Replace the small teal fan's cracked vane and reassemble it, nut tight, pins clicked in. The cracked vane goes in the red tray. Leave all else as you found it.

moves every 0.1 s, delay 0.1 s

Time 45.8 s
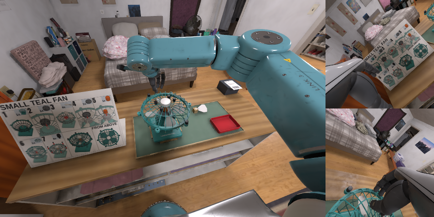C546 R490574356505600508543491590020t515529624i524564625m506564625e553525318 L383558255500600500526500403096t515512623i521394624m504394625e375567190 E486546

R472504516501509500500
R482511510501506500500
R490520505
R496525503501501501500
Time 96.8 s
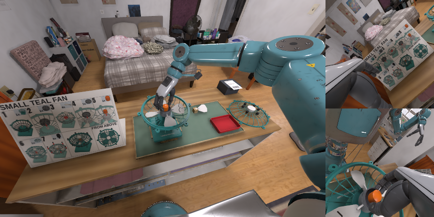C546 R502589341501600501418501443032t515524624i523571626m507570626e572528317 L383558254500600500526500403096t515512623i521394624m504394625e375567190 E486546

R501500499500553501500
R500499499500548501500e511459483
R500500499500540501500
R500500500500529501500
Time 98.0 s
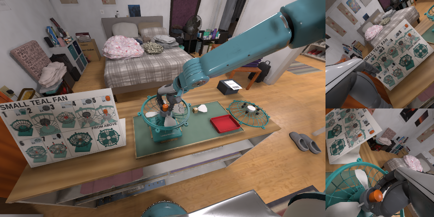C546 R502589340501600499430501572032t515523624i524571626m507570626e577500305 L383558254500600500526500403096t515512623i521394624m504394625e375567190 E486546

R500499501501544501500e489521514
R499499500501552500500
R499500500500556499500
R499500500500557499500e446501507
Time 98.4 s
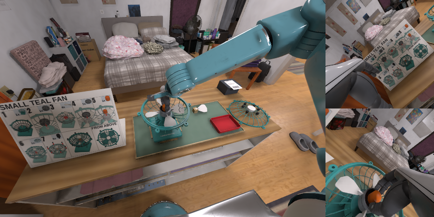C546 R501589340500600500490500600032t515523624i524571626m507570626e572508311 L383558254500600500526500403096t515512623i521394624m504394625e375567190 E486546

R500500500500558499500
R500501499500558499500e449503500
R499501499500557499500
R498500500500557499500e459513499
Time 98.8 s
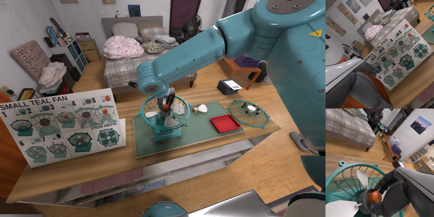C546 R502589341500600500568500574032t515523624i524571626m507570626e552509312 L383558254500600500526500403096t515512623i521394624m504394625e375567190 E486546

R499500500500557500500
R500500500500555500500
R500500500500546500500
R499500500500535499500e486514500
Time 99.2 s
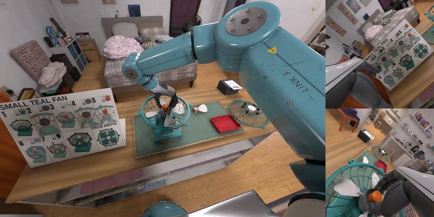C546 R501589341500600500600500502032t515524624i524571626m507570626e538516313 L383558254500600500526500403096t515512623i521394624m504394625e375567190 E486546

R499500500500520499500
R500500500500507500500
R501501500
hold
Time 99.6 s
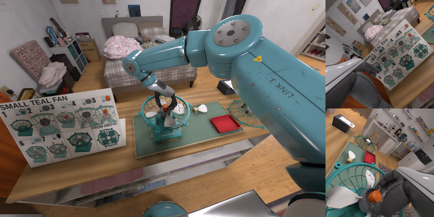C546 R501589341500600500597500477032t515524624i524571626m507570626e535521313 L383558254500600500526500403096t515512623i521394624m504394625e375567190 E486546

hold
R500500500500497500500t500506500i500492500m500494500
R500500501500493500500t500512500i500487500m500488500
R500500501500482500500t500512500i500490500m500488500
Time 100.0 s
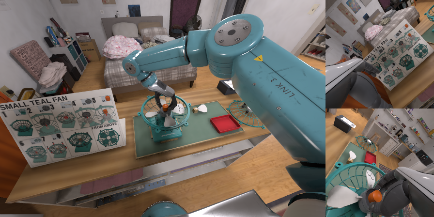C546 R501589341500600500598500480026t515526624i524567626m507567626e535520313 L383558254500600500526500403096t515512623i521394624m504394625e375567190 E486546

R500500500500471500500t500502499i500496498m500498498
R500501500500458500500t501510496i499494497m499496496e515480497
R500501500500448501500t502518493i498491496m499493495
R500500499500444500500t502520493m499491496e532487502
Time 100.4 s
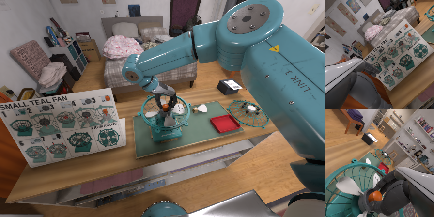C546 R501589340500600500596500528021t515528624i524563626m506565625e539515312 L383558254500600500526500403096t515512623i521394624m504394625e375567190 E486546

R500500500500443500500t502520494i498490497m500491497
R501499500500443500500t501519494
R501499500500444501500
R501500500499444501500e552497497
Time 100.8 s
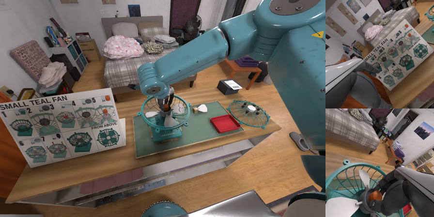C546 R501589340500600500544500590020t516529624i524564626m506564625e554510313 L383558254500600500526500403096t515512623i521394624m504394625e375567190 E486546

R501500500499444500500
R501500500500443500500e552505492
R502500501500445501500
R502500501499452501500e536504490
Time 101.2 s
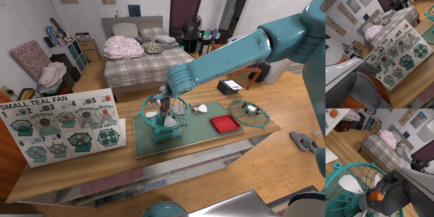C546 R501589340501600500463500593020t516529624i524564626m506564625e575511311 L383558254500600500526500403096t515512623i521394624m504394625e375567190 E486546

R502500501499460500500
R501500501499464500500
R501500501499466500500
R501500501499468501500e512522503
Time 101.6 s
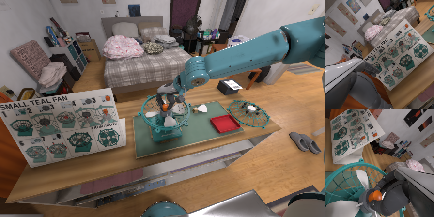C546 R502589340501600500417500556020t516529624i524564626m506564625e586512308 L383558254500600500526500403096t515512623i521394624m504394625e375567190 E486546

R501500501499469501500t499518494e514538507
R501500502499467500500e509544508
R500500501500461500500e497547511
R501499501500455500500e485546513
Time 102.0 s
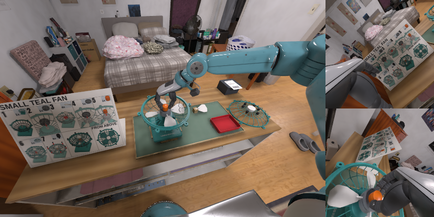C546 R502589340501600500401501512020t516529624i524564626m506564625e590525311 L383558254500600500526500403096t515512623i521394624m504394625e375567190 E486546

R501500502499449500500
R500500502499445500500
R500499502500443501500
R500499502500443500500e440501512
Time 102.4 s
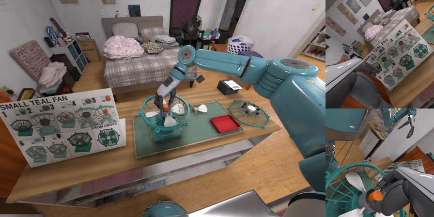C546 R502589341500600500419500441020t515529624i524564626m506565625e579540316 L383558254500600500526500403096t515512623i521394624m504394625e375567190 E486546

R499499501500443499500e436493507
R499499501501443499500
R499499501501443500500
R498499501501445499500e447487494
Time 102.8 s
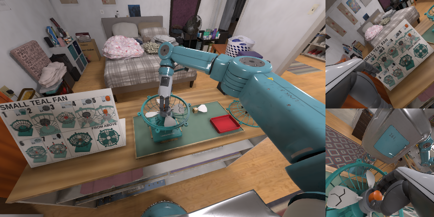C546 R502589341499600500488500401020t515529624i524564626m506565625e555540319 L383558255500600500526500403096t515512623i521394624m504394625e375567190 E486546

R498499501501452498500e458477491
R499499500501461499500e472478493
R499499500501475499500
R499499500501489499500
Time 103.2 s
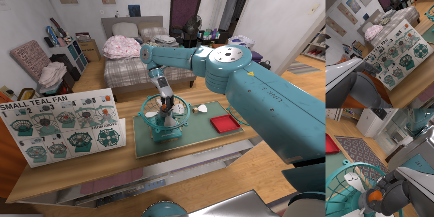C546 R502589341499600499550500413020t515529624i524564626m506564625e539533316 L383558254500600500526500403096t515512623i521394624m504394625e375567190 E486546

hold
hold
R499499500501502499500t500512497i499493498m500494498
R499499500501507500500t500503500i500498500m500498500
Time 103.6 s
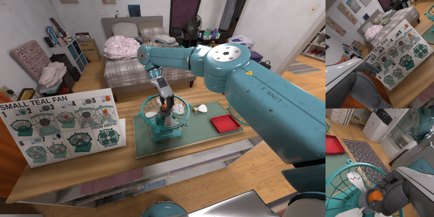C546 R502589341500600500554500416020t515529624i524564626m506565625e537532316 L383558254500600500526500403096t515512623i521394624m504394625e375567190 E486546

R499499501500518500500t500499500i500501500m500501500
R500499501500529500500t500499500i500502500m500501500e512500503
R500500501500542500500t500498499m500502499
R500500500501552500500t500497500i499502500m500502500e543496507
